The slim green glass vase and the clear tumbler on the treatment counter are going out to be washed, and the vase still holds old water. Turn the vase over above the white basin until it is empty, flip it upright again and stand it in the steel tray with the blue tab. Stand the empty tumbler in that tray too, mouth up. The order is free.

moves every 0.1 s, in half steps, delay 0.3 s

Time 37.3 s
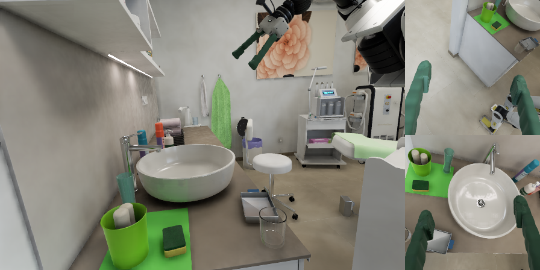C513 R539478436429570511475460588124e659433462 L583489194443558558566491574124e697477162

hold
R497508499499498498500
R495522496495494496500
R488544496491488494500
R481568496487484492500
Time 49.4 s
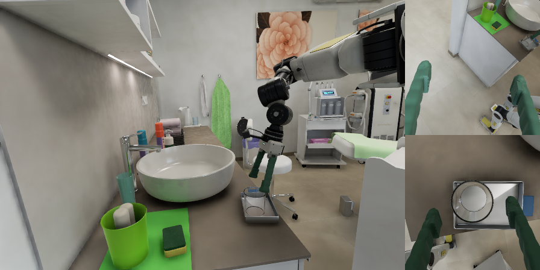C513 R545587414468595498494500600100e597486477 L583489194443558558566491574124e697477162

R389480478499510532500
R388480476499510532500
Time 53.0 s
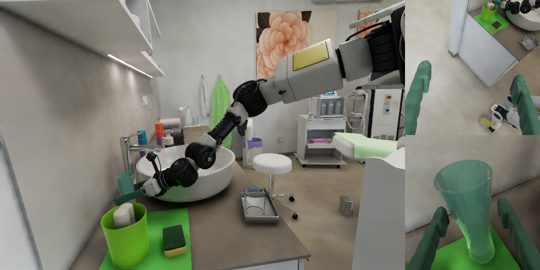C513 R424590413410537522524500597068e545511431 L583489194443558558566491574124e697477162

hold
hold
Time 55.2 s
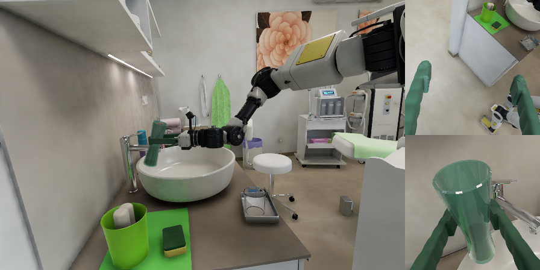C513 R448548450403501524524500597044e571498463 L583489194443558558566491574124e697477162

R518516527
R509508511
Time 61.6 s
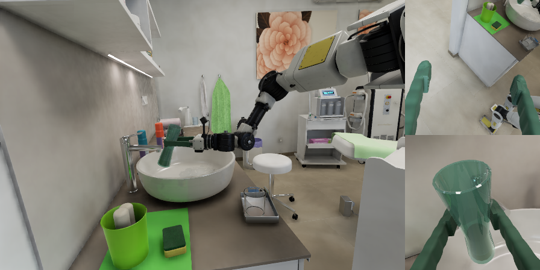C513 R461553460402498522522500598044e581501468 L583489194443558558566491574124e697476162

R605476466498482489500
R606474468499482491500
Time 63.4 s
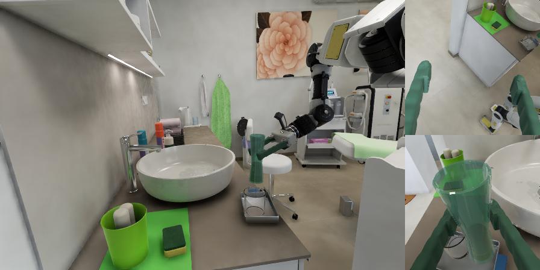C513 R551571433412535469467500594044e631475481 L583489194443558558566491574124e697477162

R506520494e477520498
Re494504499
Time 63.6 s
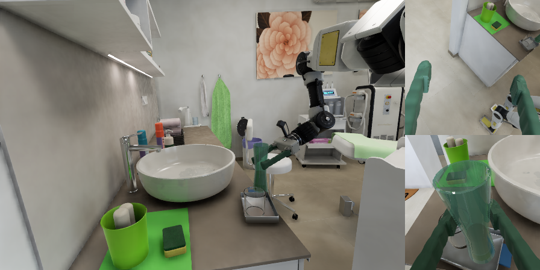C513 R552577431413536467465500594044e626479482 L583489194443558558566491574124e697477162

R500500500502500499500
hold
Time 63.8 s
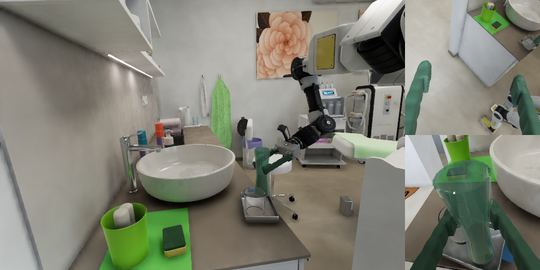C513 R553580430413537467465500594044e620484481 L583489194443558558566491574124e697477162

R500498500
R499500498
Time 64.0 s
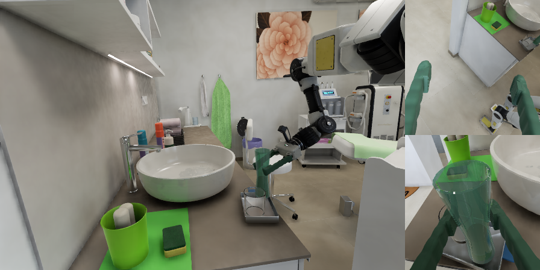C513 R553581430413537467465500594044e620485481 L583489194443558558566491575124e697477162

R497510495
R494522492
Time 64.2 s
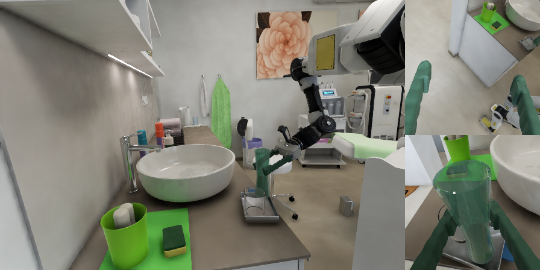C513 R553581430413537468465500594044e620484481 L583489194443558558566491575124e697477162

R494534492
R494538494
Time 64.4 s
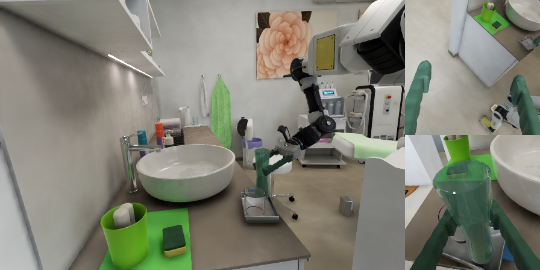C513 R553581430413537468465500594044e620484481 L583489194443558558566491574124e697477162

R498534497
R502522499e492522496
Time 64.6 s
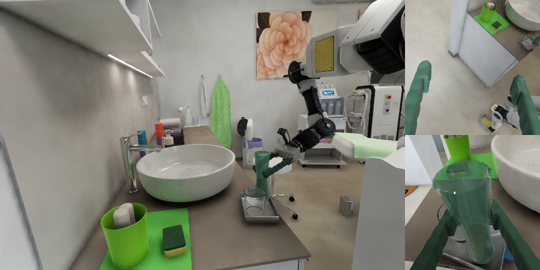C513 R552585429413537467465500594044e616489481 L583489194443558558566491574124e697477162

R503510501e502510499
Re503500501
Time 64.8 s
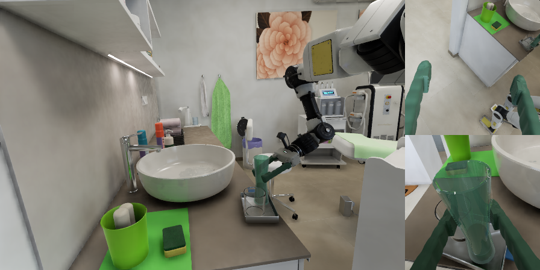C513 R552589428413537467465500594044e613494480 L583489194443558558566491574124e697477162

hold
hold
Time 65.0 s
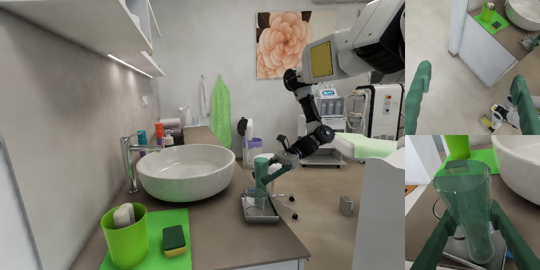C513 R552590428413537468465500594044e613495480 L583489194443558558566491574124e697477162

R499504498500500500529
hold
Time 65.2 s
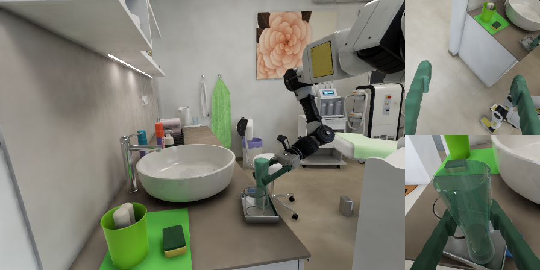C513 R552590428413537467465500594044e613495480 L583489194443558558566491574124e697477162

hold
hold
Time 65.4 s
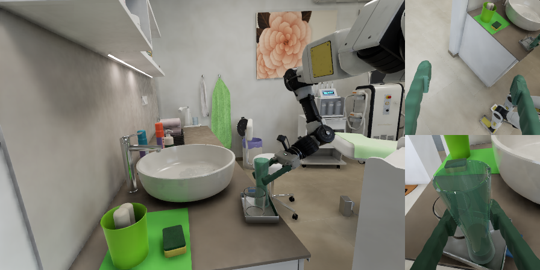C513 R552590428413537467465500594044e613495480 L583489194443558558566491574124e697477162

hold
hold
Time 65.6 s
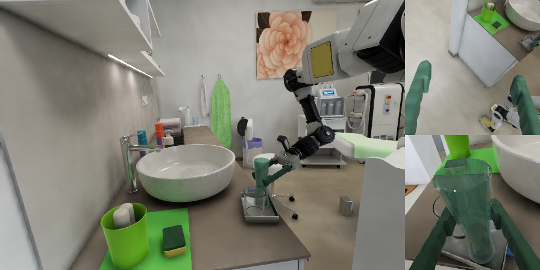C513 R552590428413537467465500594058e613495480 L583489194443558558566491574124e697477162

R501498502502500499503
R512494507
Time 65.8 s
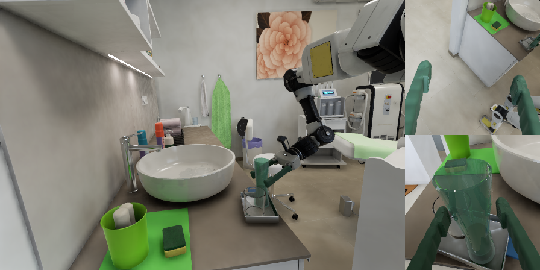C513 R552590428413537467465500594074e613495480 L583489194443558558566491574124e697477162

R525486509500500500507
R547476517501500497500
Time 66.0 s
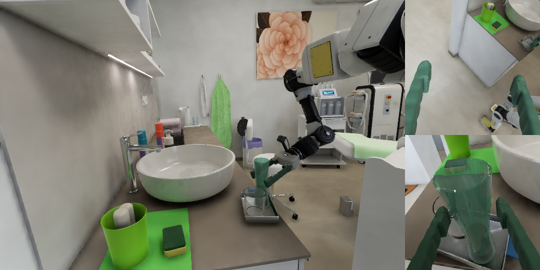C513 R552590428413537468465500594076e613495480 L583489194443558558566491574124e697477162

R562462524503500493510
R571448527506500487500e540408507 Le500500500
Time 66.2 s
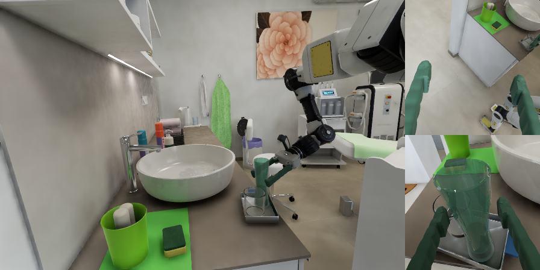C513 R554589429413538468465500594083e614493480 L583489194443558558566491574124e697477162

R573440526507500481511
R566440523507500478500
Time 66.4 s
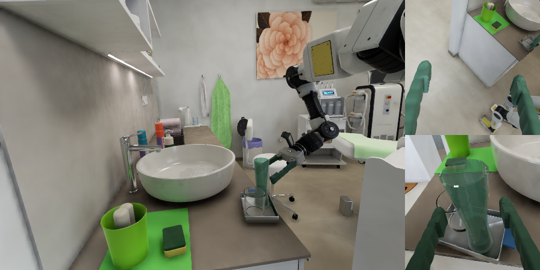C513 R561585432414540468465500594091e617488481 L583489194443558558566491574124e697477162

R551444519506498479505
R535456513503498483500
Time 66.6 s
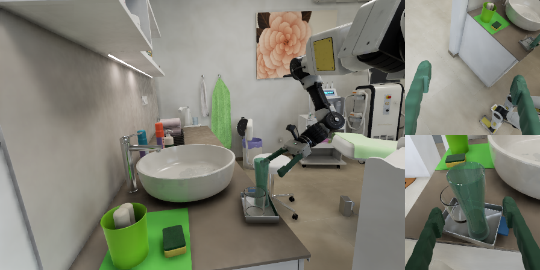C513 R567581434416545470466499594095e620482481 L583489194443558558566491575124e697477162

R520472508504498488500
R509488503
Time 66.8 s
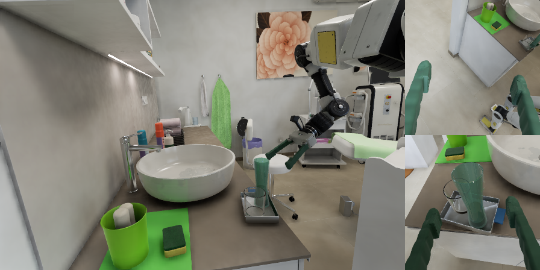C513 R573574436420552471466499594104e624468481 L583489194443558558566491575124e697477162

hold
hold
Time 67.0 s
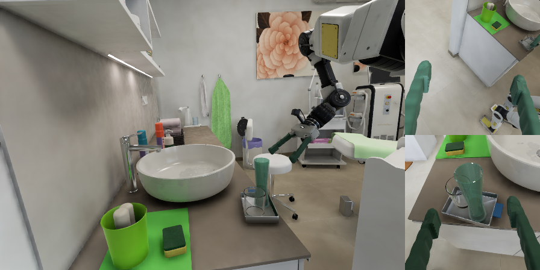C513 R577570437423557472466500594105e626457478 L583489194443558558566491574124e697477162

hold
hold
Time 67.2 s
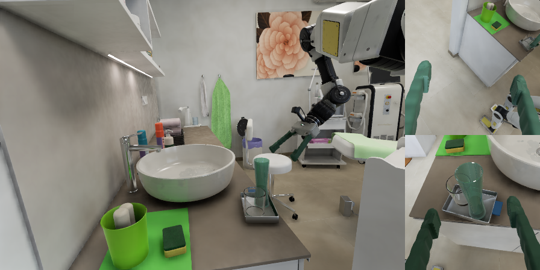C513 R577569438424559472465500594105e627453477 L583489194443558558566491574124e697477162

hold
hold
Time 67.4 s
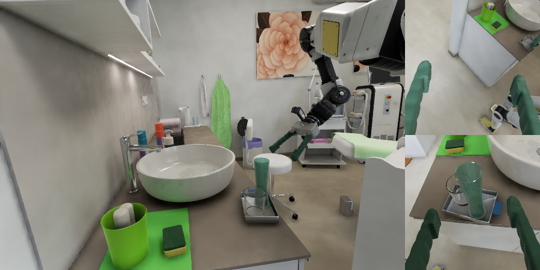C513 R577569438424559472465500594105e627453477 L583489194443558558566491574124e697477162

hold
hold
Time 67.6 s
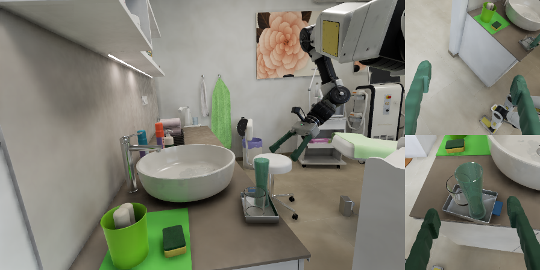C513 R577569438424559472465500594105e627453477 L583489194443558558566491574124e697477162

hold
hold
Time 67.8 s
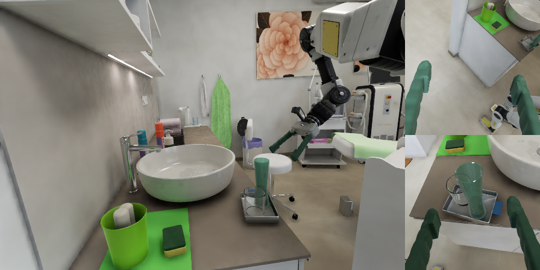C513 R577569438424559472465500594105e627453477 L583489194443558558566491574124e697477162

hold
hold
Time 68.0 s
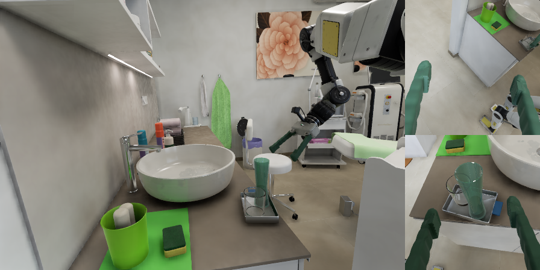C513 R577569438424559472465500594105e627453477 L583489194443558558566491574124e697477162

hold
hold
